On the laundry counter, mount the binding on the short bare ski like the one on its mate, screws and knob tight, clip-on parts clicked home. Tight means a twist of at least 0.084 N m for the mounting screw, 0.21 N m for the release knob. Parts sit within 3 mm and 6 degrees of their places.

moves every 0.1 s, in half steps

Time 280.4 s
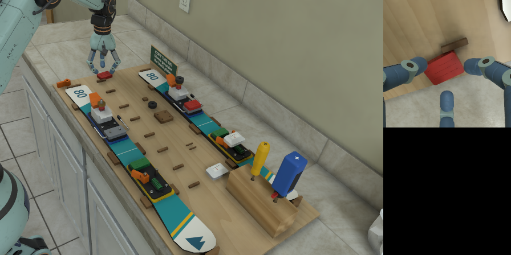C538 R437673546500600500403500525047t500466646i526515646m474515646e414575470

Rm496503501
hold
hold
hold
R500508503
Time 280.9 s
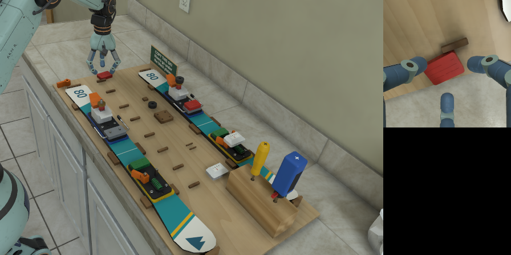C538 R437673546500600500403500525053t500465646i530517646m470518647e414575470

R500516503
R501520504
R500522503
R501520501
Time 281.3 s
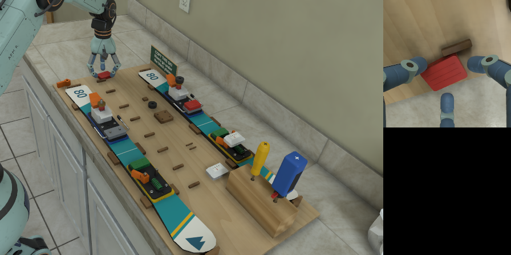C538 R437677547500600500403500525054t500465646i530517646m470518647e415577472

R500516500
R500510500
R500506500
hold
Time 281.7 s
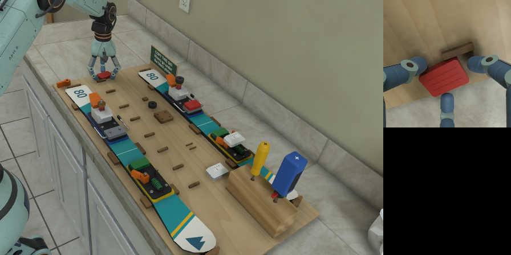C538 R437679547500600500403500525054t500465646i530517646m470518647e415578473

hold
Rt500511500i490494500m510494500
hold
Rt500508500i493496500m504497500
Rt500497499i500500498m504497497
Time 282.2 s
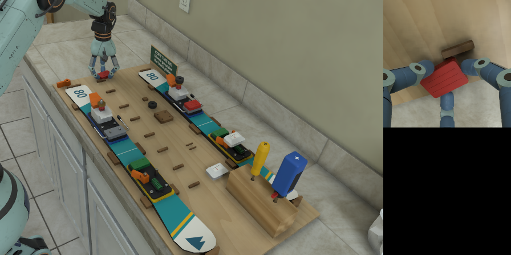C538 R437679547500600500403500525041t500474646i523513647m472516648e415578473

Rt500499498i497499497m508495496
Rt500501498i496498497m509495496
Rt500506499i494496499m509495498
R500494500t500507499i494496499m508495498
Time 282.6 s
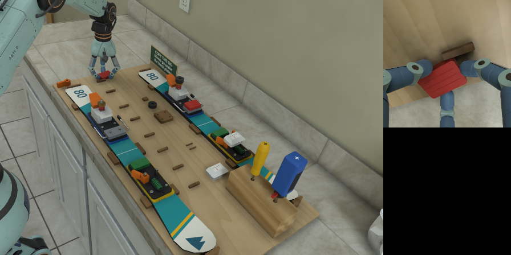C538 R437679547500600500403500525038t500473645i522512645m476514646e415578473

R500488500t500507498i493496498m509494497
R500482500t500508498i492495497m510493496
R500480500
R500480500t500507498
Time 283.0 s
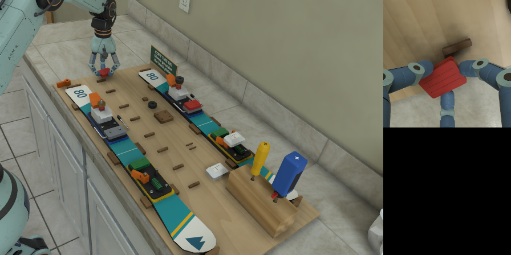C538 R437675547500600500403500525037t500473646i521512645m476514646e415577472

R500484500i493496497
hold
hold
hold
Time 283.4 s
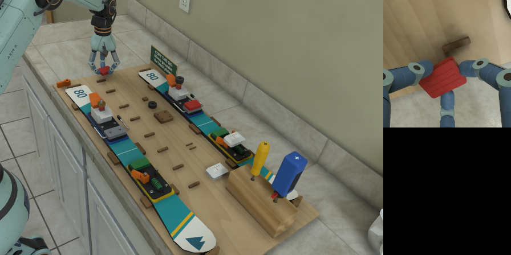C538 R437674547500600500403500525037t500473646i521512645m476514646e414576471

R501474493500502500500
R504448479
R514434449500504500500m509492496
R522434422500506500500
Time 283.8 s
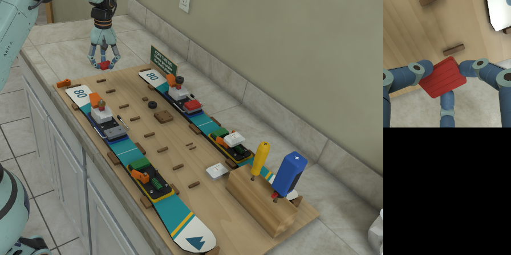C538 R439663539500600500404500527037t500473646i521512645m476514646e414569465

R526442404499506499500
R527456394499506499500
R530470391497508500500
R530478388497508500500
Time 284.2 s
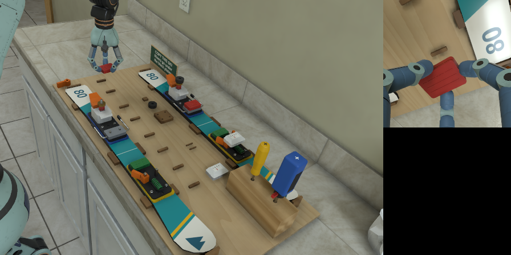C538 R445654516501600500405501533037t500473646i521512645m476514646e413556447

R530486388497508500500
R530494386497508500500
R530498386497508500500
R530500386497508500500
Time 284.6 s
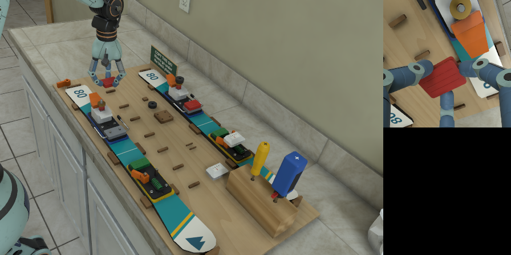C538 R452653491501600499408501538037t500473646i521512645m476514646e410548431

R532500387499508499500
R533502386499508499500
R532510387497508500500
R529524395497506500500
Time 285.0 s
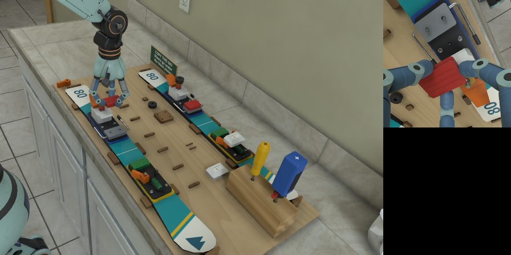C538 R458655466500600499410501544037t500473646i521512645m476514646e406544419

R523544418499504499500
R516556445499504499500
R509554472
R503546492t500508497i494495497m509492496
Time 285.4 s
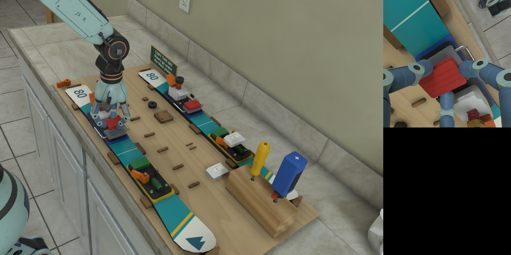C538 R461666456500600499411501545037t500473646i521512645m476514646e409544419

R500526500
hold
R500500500
hold
hold
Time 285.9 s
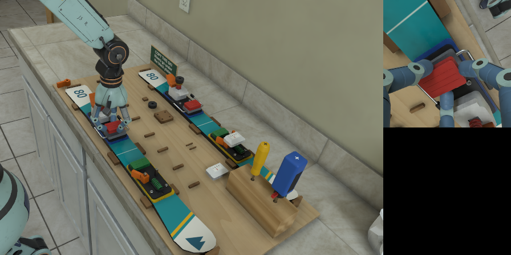C538 R461668456501600499411501545036t500473646i521511645m476513646e411545420

R501504501500498497500
R501508501501496496500
R501510501501496499500
R500508500i494496498m508491497
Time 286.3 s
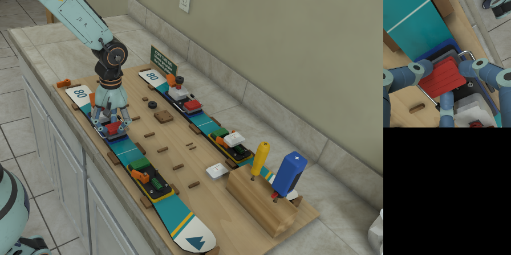C538 R461670456502600499410502543036t500473646i521511645m476513646e411545421

R500508500
R500508500
hold
Rt500507498i497497499m508493497
Rt500508497i496496498m509492496
Rt500506498i498498500m506494498
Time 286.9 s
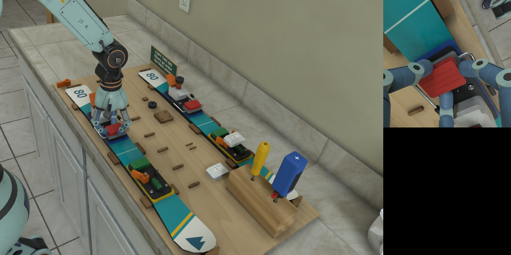C538 R461671456502600499410502543038t500472646i522512645m475513647e412546421

Ri498498499
Rt500505498i499498499m504496498
Rt500502499i499499499m502498499
R500502500t500499500i501500500m499500500
Rt500498500i502501500m498501500
R500500500
R500492500t500499500
R500484500
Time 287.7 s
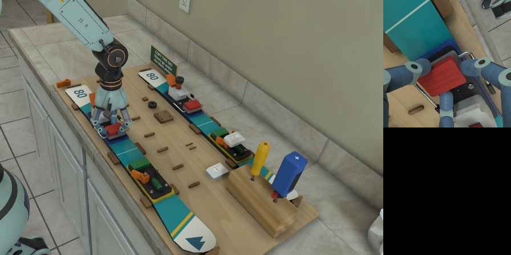C538 R461670456502600499410502543042t500470646i523513645m473515647e412545421

R500482500
R501484501t500505500i497499501m506498500
R507490504500500503500t500511500i492496501m511495500
R513494507501500504500t500511501i492496501m511495500
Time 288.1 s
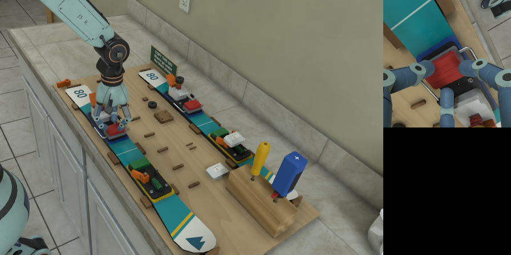C538 R462667457501600500410501543030t500477646i520511647m479512647e410545420

R511498506501500504500t500504499i494497498m507496498
Rt500518491i477487486m523486486
Rt500507497i491495496m509495496
Rt500516493i483490490m518490489
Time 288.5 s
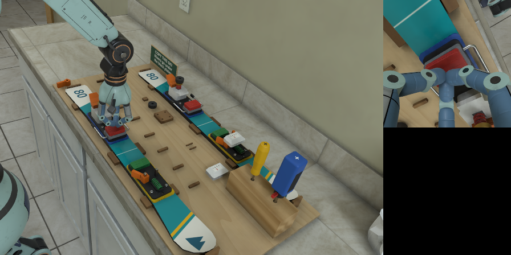C538 R463667457500600500410500543001t500490642i506503641m493503641e412545421

Rt500495505i506504506m494504506
Rt500495504i507505505m494505505
Ri504503503m496503503
Ri503502502m498502502
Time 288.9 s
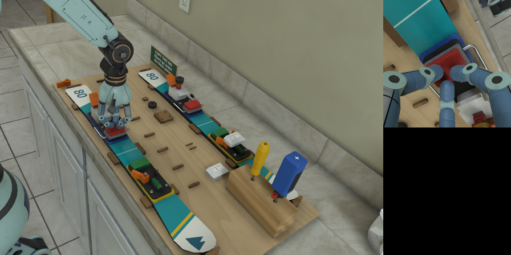C538 R463667457500600500410500543010t500486646i511506645m489506645e412545421

R500504500t500511495i487493493m513492493
R500508500t500520488i477487483m524486483
R500514500t500520488i476486482m524486481
R500518500t500494504i506504505m493504504
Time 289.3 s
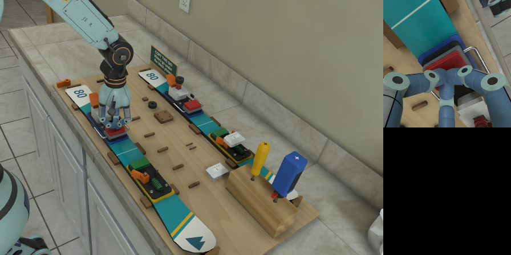C538 R463669457500600500410500543000t500493642i505502642m495502642e413546421

R500520500t500493504i508505505
R499524499t500492504m492504504
R500530500t500491504i508504504m493504504
R500532500t500490505i509504504m492504504
Rt500494503i504501502m497502502
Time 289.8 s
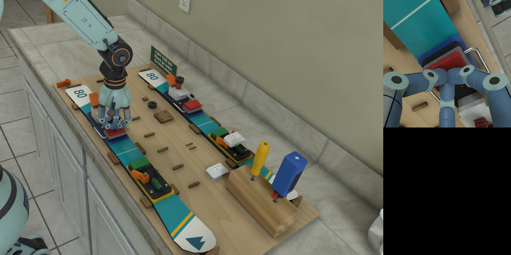C538 R463669457501600500410500543000t500492642i507504642m493504642e413546422

Rt500500501i496497499m504497499
R500520500t500506497i489493493m512493493
R500508500t500514493i480488486m520488486
R500494500t500515492i479487484m521487484
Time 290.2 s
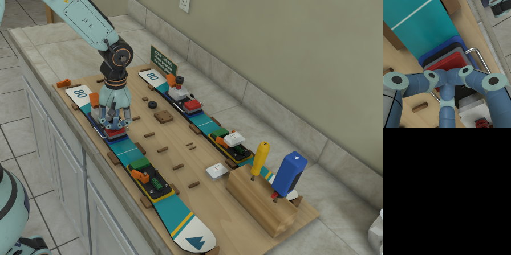C538 R464669457500600500410500543000t500493642i505503642m495503642e413546422

R497482500i480489485m520489485
R499482501t500512493i483491488m517491488
R500492500t500493504i507504504m493504504
hold
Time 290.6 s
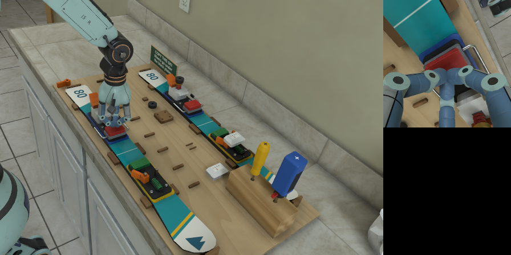C538 R463667457500600500410500543001t500491644i507504644m493504644e412545421

Ri506504504
R500498503t500491501i509505502m491505502
R508484517500492500500t500485501i513508501m487508501
R520470537500482500500
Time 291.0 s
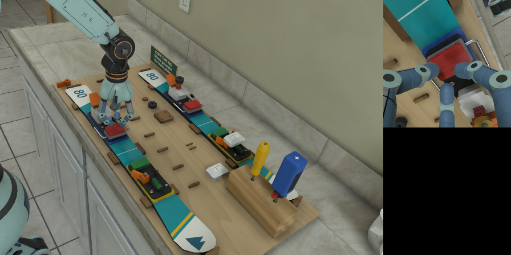C538 R465664460500600500408500539027t500477647i518511646m481511646e412545421

R534474565500470500500
R545486591500456500500t500497500
R552496603500446500500
R555502606501440499500
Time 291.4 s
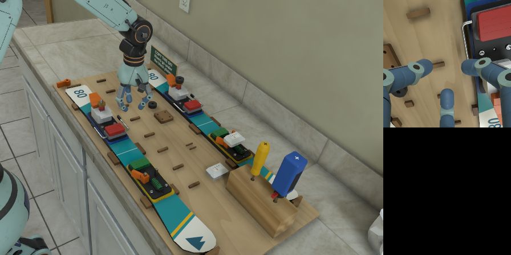C538 R475661479500600499400500506039t500472647i524514647m476514647e419550430

R553504605501440499500
R551508602503442500500
R548526596503450500500
R542542582501460499500
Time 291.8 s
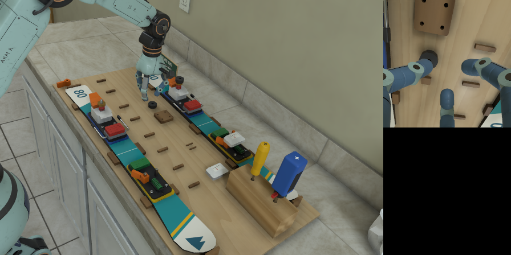C538 R485665501499600499406499466039t500472647i524514647m476514647e430562444

R527548550501476499500
R511544520501490499500
R503528503501496499500
hold
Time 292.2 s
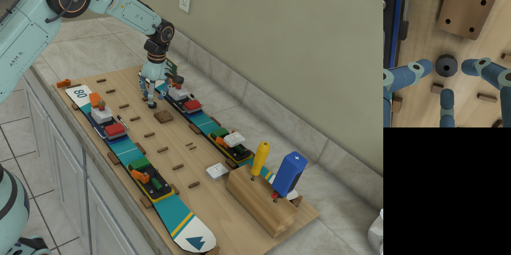C538 R488672506500600499409500458039t500472647i524514647m476514647e435570451

R499502499
hold
hold
R500508500
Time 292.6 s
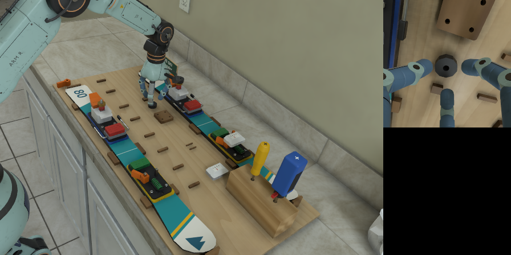C538 R488672506500600500409500458039t500472647i524514647m476514647e435569450

R500516500
R501520501501502501500
R501520501
R500518500
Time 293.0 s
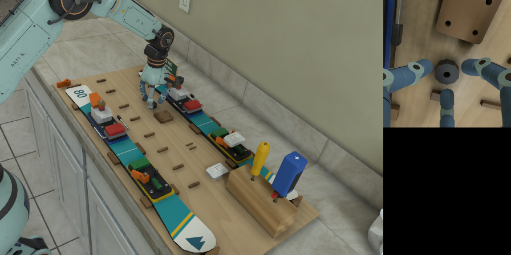C538 R488677506499600500409500459039t500472647i524514647m476514647e436571451

R500514500
R500510500
R500506500
R500504500
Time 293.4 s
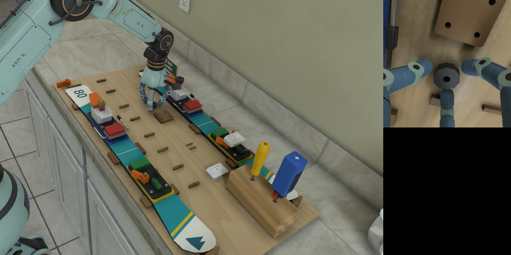C538 R488679506499600500409500459039t500472647i524514647m476514647e437572452

Rt500506500i496497500m504497500
hold
Rt500506500i496497500m504497500
Rt500506500i495498500m505498500
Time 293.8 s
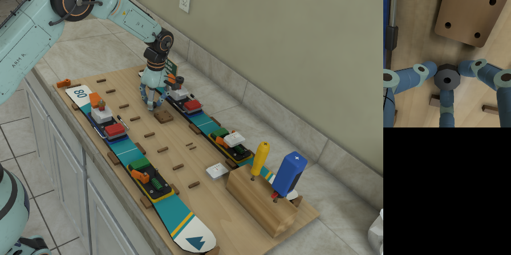C538 R488679506499600500409500459029t500478647i520511647m480511647e437572452

Rt500506500i495498500m505498500
Rt500502499i498499499m502499499
Rt500507496i491494495m509494495
Rt500512493i483490490m517490490
Rt500516492i479488488m521488488
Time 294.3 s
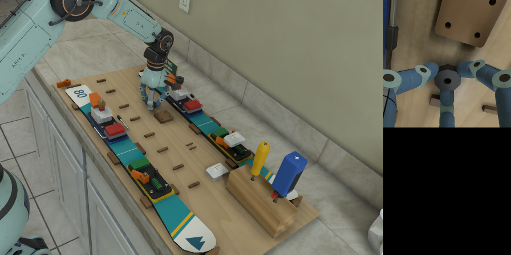C538 R488679506499600500409500459025t500480646i518510646m481511646e437572452

R500496500i480489489
R500490500
R500484500i481489490
R500482500
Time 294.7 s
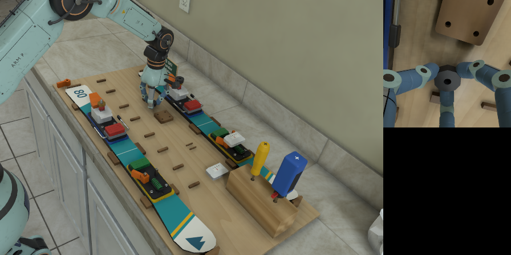C538 R488677506500600500409500459024t500481646i518510646m482510646e436571451

R500480500
R500480500
R500488500
hold
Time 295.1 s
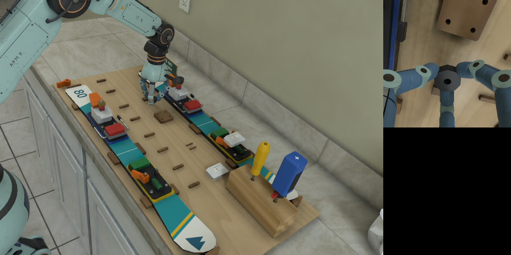C538 R488673506500600501409500459024t500481646i518510646m482510646e435570450

hold
R496476499
R492448494500498500500
R482424484500496500500
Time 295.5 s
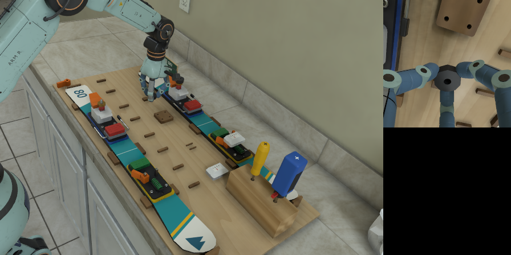C538 R487668505500600501409500458024t500481646i518510646m482510646e434567449

R468412473500496500500
R451412462501494501500
R438422452500492503500
R430438443500494503500
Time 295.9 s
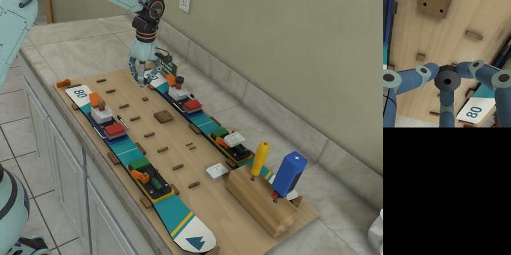C538 R477650497499600501411500454024t500481646i518510646m482510646e423555438

R425450439500494503500
R420464436499492501500
R417478433497494503500
R420498436499494504500
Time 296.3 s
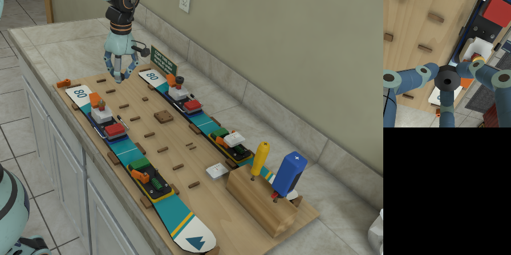C538 R460641483499600501413500450024t500481646i518510646m482510646e408545423

R431516445
R458532466499498501500i481490489m520488488
R482538487
R494526497
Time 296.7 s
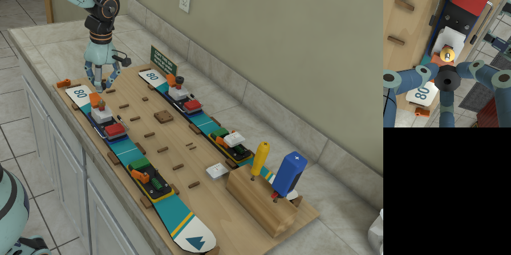C538 R450647475498600501415499448024t500481646i517510646m481510646e402543417

hold
hold
hold
R504514501501500499500
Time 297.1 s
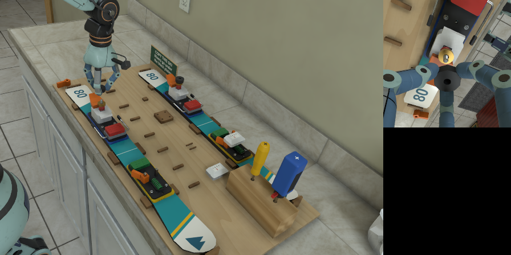C538 R449648475498600501415498448024t500481646i517510646m481510646e403543417

R504526501
R503530500
R500528500
R500520500
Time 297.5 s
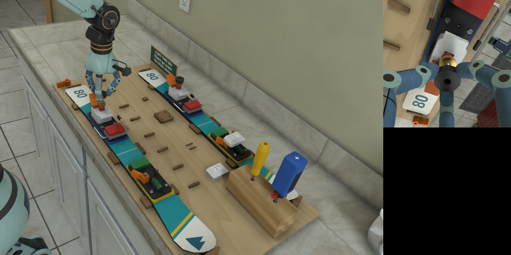C538 R450654475498600501415499448024t500481646i517510646m481510646e405543420

R500512500
R500510500
R500510500
R500510500
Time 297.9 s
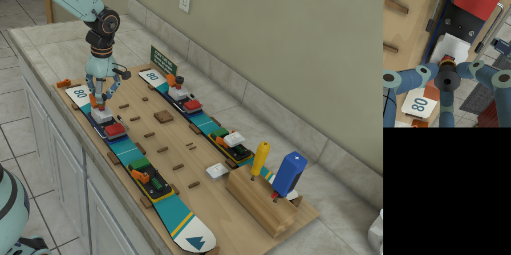C538 R450657475498600501415499448024t500481646i517510646m481510646e406544421

R500508500
R500504500
R500500500501500499500
hold
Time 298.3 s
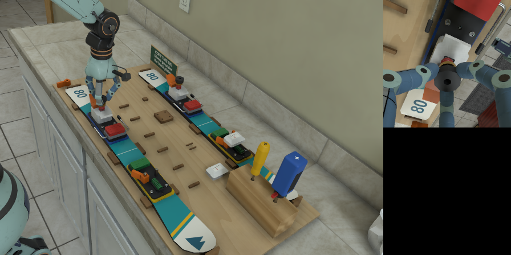C538 R450658475498600502415499448024t500481646i517510646m481510646e406544421

hold
hold
R500500500500548500500
R500500500499598501500
